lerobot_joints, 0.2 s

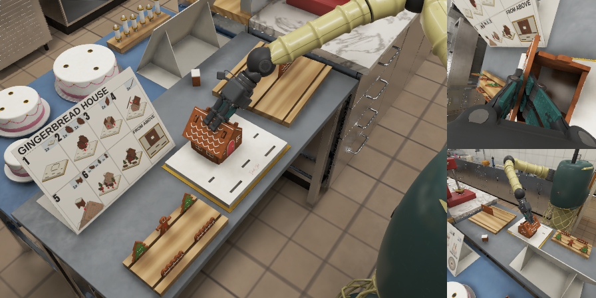R joints 110 31 63 104 -54 -26 -132, 761 102 147, 14 72 -68, 10 -70 -71, 7. Torso joints 603. Camera 65 692 1082, 48 -44 -76, -68 -73 -1
{"j1.pos": 110.3, "j2.pos": 31.4, "j3.pos": 62.9, "j4.pos": 103.6, "j5.pos": -54.4, "j6.pos": -26.1, "j7.pos": -132.4, "grip.pos": 6, "t1.pos": 603.4}

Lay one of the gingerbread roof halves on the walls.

{"j1.pos": 110.1, "j2.pos": 31.7, "j3.pos": 62.8, "j4.pos": 103.7, "j5.pos": -54.5, "j6.pos": -26.1, "j7.pos": -132.6, "grip.pos": 7, "t1.pos": 603.5}
